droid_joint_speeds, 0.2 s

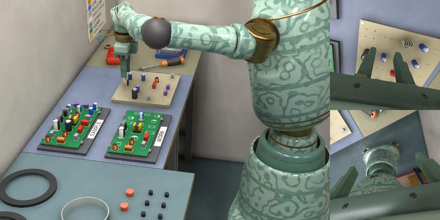R joints 145 36 -89 113 -94 123 -142, 402 -129 301, 0 0 -100, 0 -100 0, 110. L joints 122 40 -110 91 131 -96 90, 582 226 82, -1 0 -100, 21 -98 -1, 34. Torso joints 177. Base. Camera -228 1787 953, 33 -80 -51, -92 -39 1

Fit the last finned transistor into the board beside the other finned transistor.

[0.00, 0.00, 0.00, 0.00, 0.00, 0.00, 0.00, 0.00, -0.21, -0.49, 0.04, -0.42, -0.06, 0.13, 0.05, 0.69, 0.000, 0.000, 0.000, 0.00]
